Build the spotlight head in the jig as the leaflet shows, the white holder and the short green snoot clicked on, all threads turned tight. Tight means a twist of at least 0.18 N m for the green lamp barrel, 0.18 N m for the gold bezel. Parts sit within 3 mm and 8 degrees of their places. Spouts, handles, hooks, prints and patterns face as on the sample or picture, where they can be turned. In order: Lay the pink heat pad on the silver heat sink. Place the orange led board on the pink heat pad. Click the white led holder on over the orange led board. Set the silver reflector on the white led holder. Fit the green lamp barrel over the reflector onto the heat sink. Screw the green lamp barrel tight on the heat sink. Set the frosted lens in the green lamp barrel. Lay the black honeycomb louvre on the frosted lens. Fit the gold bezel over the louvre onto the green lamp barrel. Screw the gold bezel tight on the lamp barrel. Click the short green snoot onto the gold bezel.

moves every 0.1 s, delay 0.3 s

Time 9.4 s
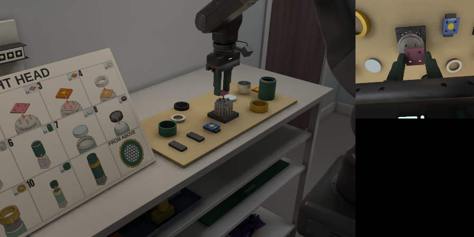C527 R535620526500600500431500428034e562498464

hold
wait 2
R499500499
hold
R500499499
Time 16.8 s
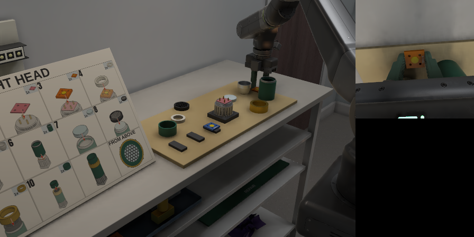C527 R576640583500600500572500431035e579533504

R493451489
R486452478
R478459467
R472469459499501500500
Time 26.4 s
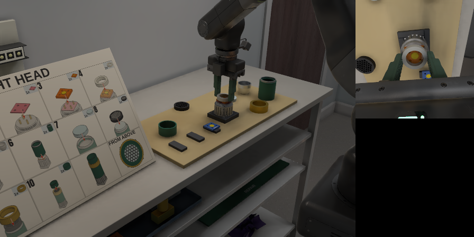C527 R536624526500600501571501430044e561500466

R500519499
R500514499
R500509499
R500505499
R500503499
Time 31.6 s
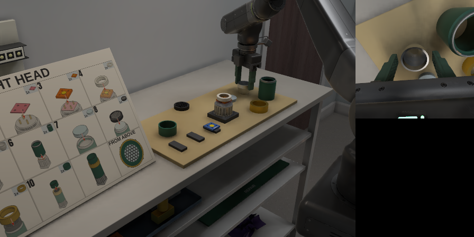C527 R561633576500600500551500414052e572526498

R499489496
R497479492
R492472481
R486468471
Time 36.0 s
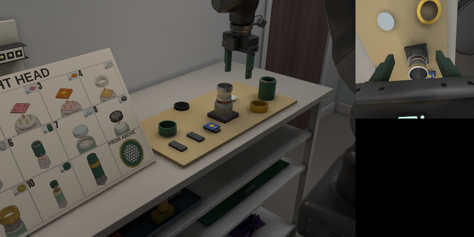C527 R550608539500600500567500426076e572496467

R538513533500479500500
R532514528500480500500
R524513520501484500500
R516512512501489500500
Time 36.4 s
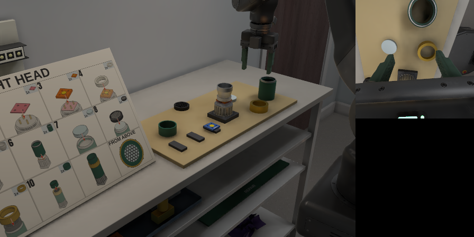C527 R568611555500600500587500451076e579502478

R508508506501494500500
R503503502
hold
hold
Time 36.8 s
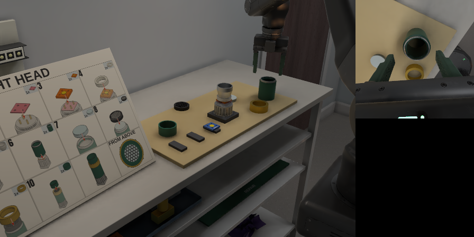C527 R578617565499600500596501473076e583509487

R500509498500500499500
R501519498
R501522498
R501518498
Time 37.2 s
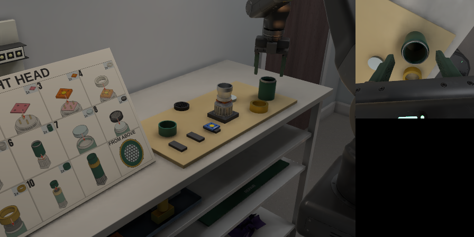C527 R579619565500600500597501475076e583509488

R500514498
R500510499
R500505499
R500501499
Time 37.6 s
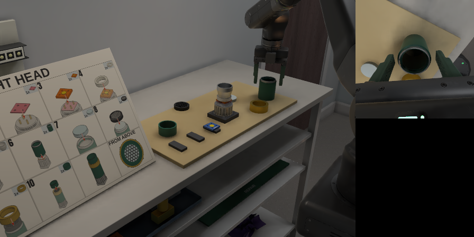C527 R580628565500600500597500475076e582513491

hold
hold
R500499499500500500476
hold
hold
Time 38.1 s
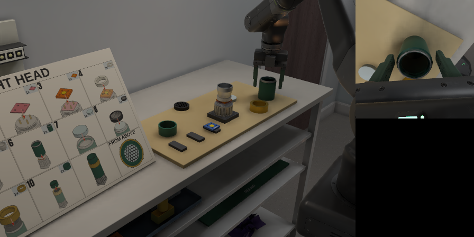C527 R579630565500600500597500475076e582514492

hold
hold
hold
R499493497
R496482495500499500500
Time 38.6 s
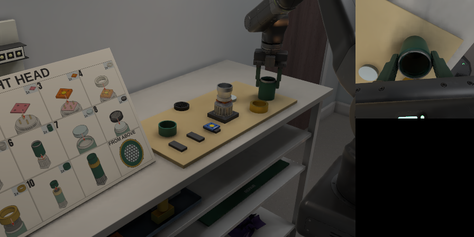C527 R579630565500600500597500475058e582514492

R489471489500496500500
R480463482500492500500
R472461473500487500500
R465462467500483500500
R461465463500481500500
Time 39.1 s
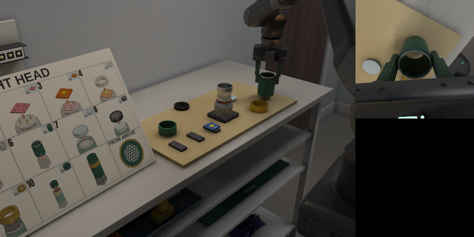C527 R577624563500600500597500477058e581510488

R458468462500480500500
R457472461500480500500
R456476460499480500500
R458482461499481501500
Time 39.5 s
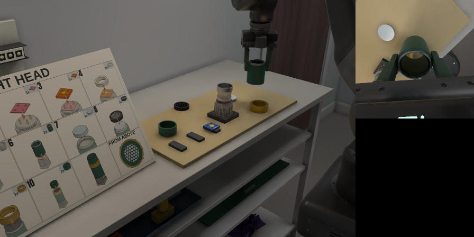C527 R563608551501600501600499500058e577499474

R463490465500483501500
R472498473500486500500
R482506483500490500500
R491508491500495501500
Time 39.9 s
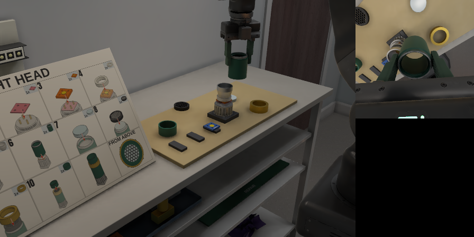C527 R545598534501600500596499529058e572492460

hold
R500500498500500500500
hold
R500499500
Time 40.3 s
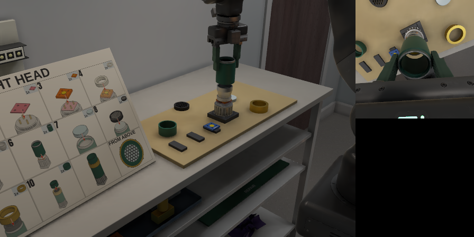C527 R536600526500600501590500543058e569491456

R501500500
R501504500
R501507500
R501507499500499500500
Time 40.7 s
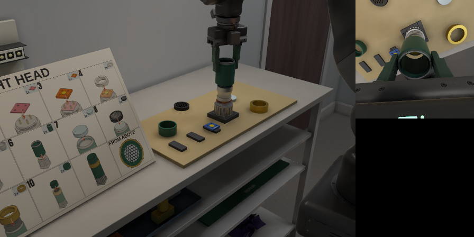C527 R536600526500600500590500543058e569491456

R501507499
R500509499500500500500
R500514499
R500518499
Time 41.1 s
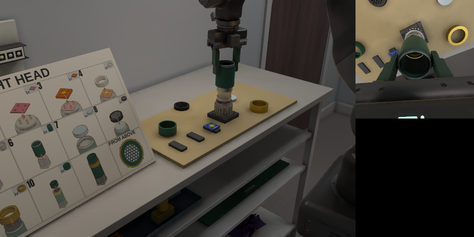C527 R536603526500600500590500544058e568492457

R501519499
R501516499
R501512499
R500509499
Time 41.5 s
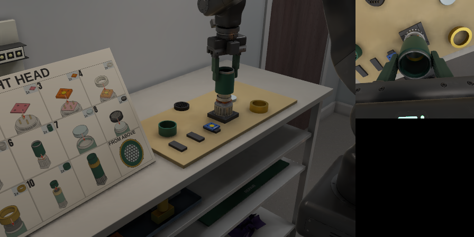C527 R536608526500600500590500544058e566494459

R500507499
R500506499
R501505499
R501504499
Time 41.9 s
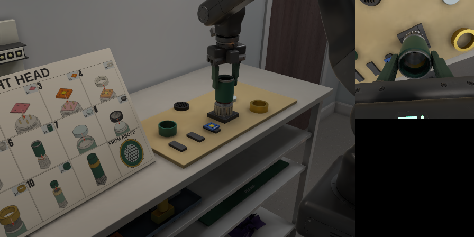C527 R536615526500600500590500544058e565496462

hold
hold
R500503499499516500500
R500503499499534500500
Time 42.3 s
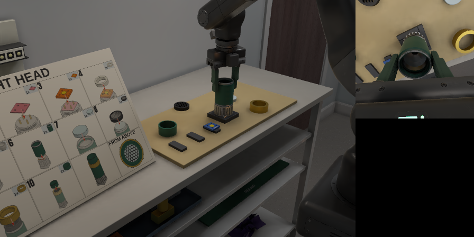C527 R536617526500600501590500544058e564497463

R501503498499548500500
R501503498499556500500
R501503499499560500500
R500503499499561500500
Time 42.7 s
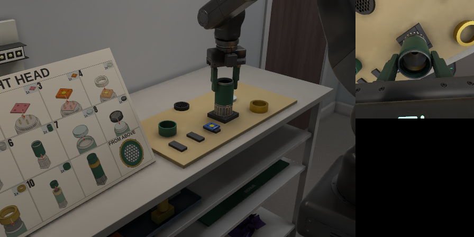C527 R536617527500600501598500522058e564497463

R500503499500561500500
R500503499500562500500
R500502499500562500500
R500502499500561501500
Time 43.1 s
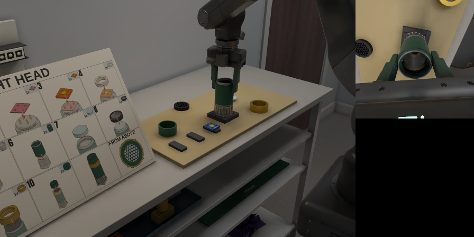C527 R536617526500600500581500442058e564497463

R500502499500561501500
R500502499500561501500
R500502499500561500500
R500502499500562500500
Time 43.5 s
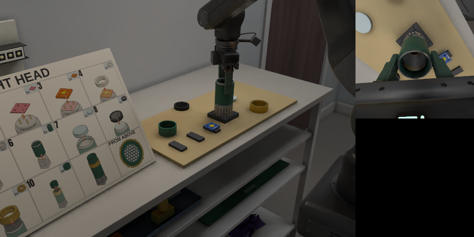C527 R536617526501600500506500400058e564497463

R500502499500562501500
R500502499500561501500
R500502499500561500500
R500502499500562500500
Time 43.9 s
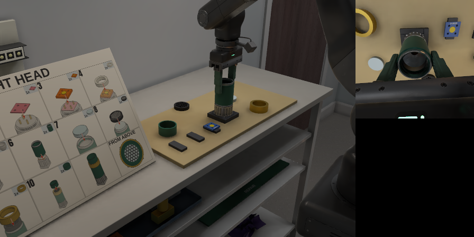C527 R536617526500600500426500433058e564497463

R500502499501562500500
R500502499501561500500
R500502500500561500500
R500502500500561500500
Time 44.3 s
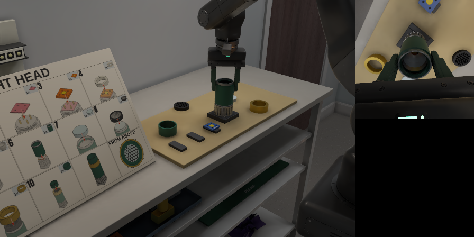C527 R536617526500600500401500515058e564497463

R500502499501561500500
R501502499501562500500
R501502499500562500500
R500502499500560500500
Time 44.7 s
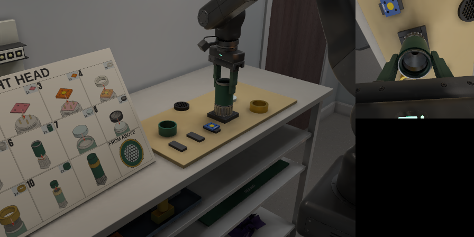C527 R536617526500600500449500586058e564497463

R500501499500551499500
R500501499500540500500
R501501499500523500500
R501501499500509500500
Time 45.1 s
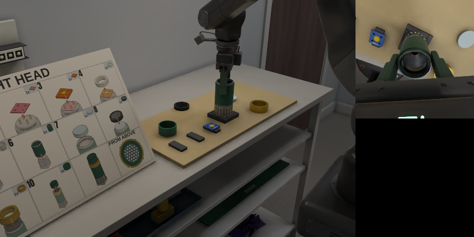C527 R536617526500600500535500594058e564497463

hold
hold
R500499499500500500500
hold
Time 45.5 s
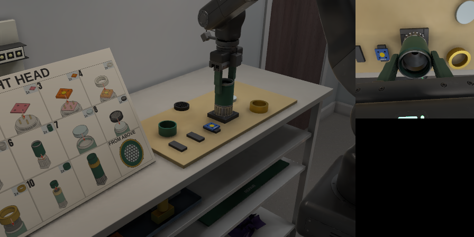C527 R536617526500600500567500575058e564497463

hold
hold
R501499499500500500510
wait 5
R500500499500499500500
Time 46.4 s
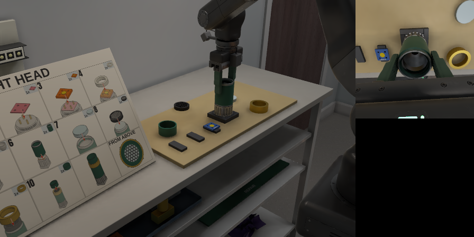C527 R536617526500600500567500574064e564497463

R500500499500487500500
R500499499500472500500
R500499499500456500500
R500499499500446500500
R501499499500441500500
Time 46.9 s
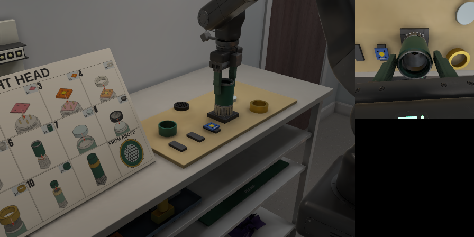C527 R536617526500600500561500579068e564497463

R501499499500439500500
R501500499500439500500
R500500499500440500500
R500499499500440500500
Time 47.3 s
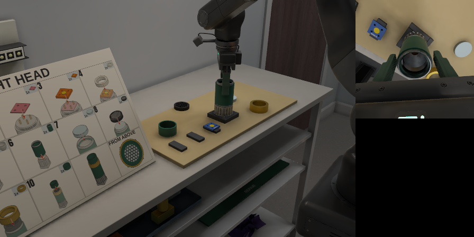C527 R536617526500600500492500600068e564497463

R500499499500439500500
R500499499500439500500
R500499499500439500500
R501499499499439500500
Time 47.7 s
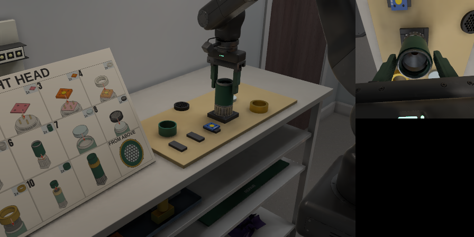C527 R536617526500600500418500557068e564497463

R501499499499440500500
R501500499500440500500
R500500499500439501500
R500499499500439500500
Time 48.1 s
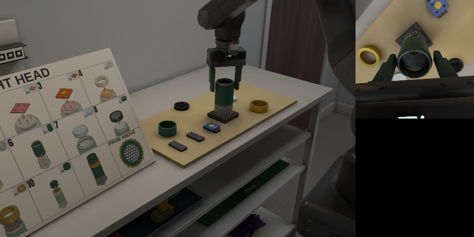C527 R536617526500600500404500471068e564497463

R501499499500440500500
R500499499500440500500
R500499499500439501500
R500499499500439501500
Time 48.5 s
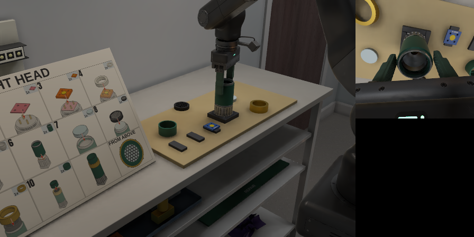C527 R536617526500600500462500408068e564497463

R501499499500439500500
R501500499501440500500
R500500499501440500500
R500499499500439500500
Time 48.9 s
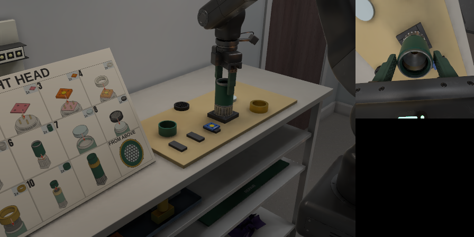C527 R536617526500600499548500412068e564497463

R500499499500440500500
R501499499500447500500
R501499499500456500500
R500499499500473500500
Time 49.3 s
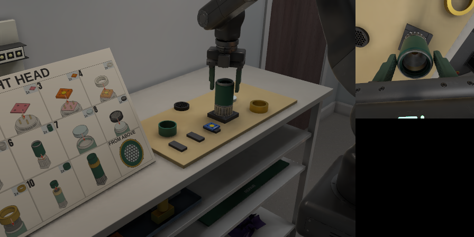C527 R536617526500600500598500482068e564497463

R500500499500489501500
hold
R501499499
hold
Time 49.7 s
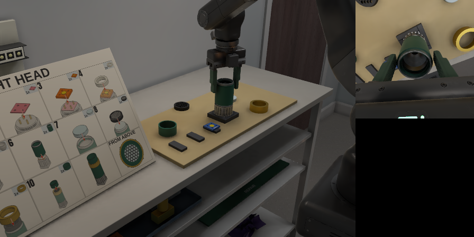C527 R536617526501600500590499543068e564497463

hold
R500499499500501500485
hold
hold
hold
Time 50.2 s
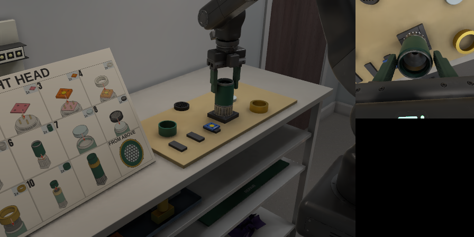C527 R536617526500600500589500545068e564497463

hold
hold
R501500499500505499500
R501500499500520499494
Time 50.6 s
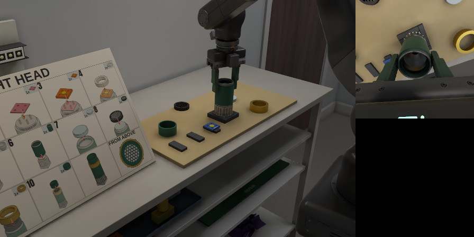C527 R536617526500600500590500544058e564497463

R501500499500537500500
R501500499500550500500
R500500499500557499500
R500500499500560499500
R501500499500561499500
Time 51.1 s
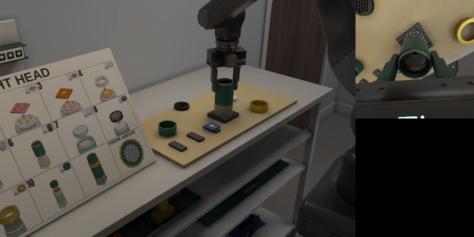C527 R536617526500600500598500518058e564497463

R501500499500561500500
R501500499500561500500
R500500499499560500500
R500500499499560500500
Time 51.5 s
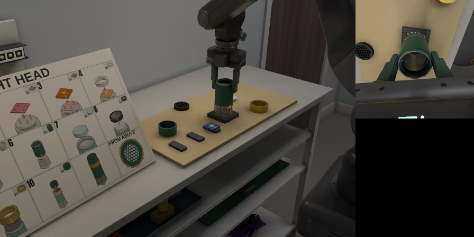C527 R536617526500600500578500437058e564497463

R500500499499561500500
R500500499500561500500
R500500499500561500500
R500500499500561500500
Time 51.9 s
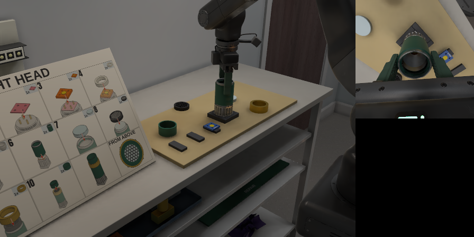C527 R536617526500600500500500400058e564497463

R500500499500561501500
R500500499500560501500
R500500499500560501500
R500500499500561500500
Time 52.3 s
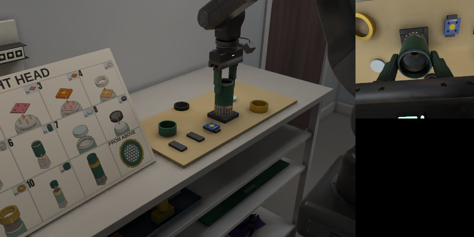C527 R536617526500600500422500437058e564497463

R500500499500561500500
R500500500501561500500
R500500500501561501500
R500500500501560501500
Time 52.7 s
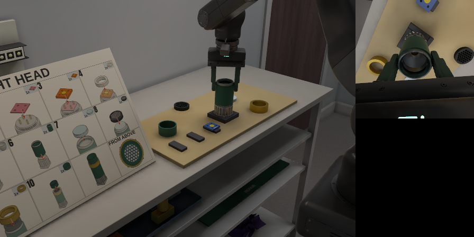C527 R536617526500600500402500521058e564497463

R500500500501560500500
R500500500501561500500
R501500499501561500500
R501500499501557500500
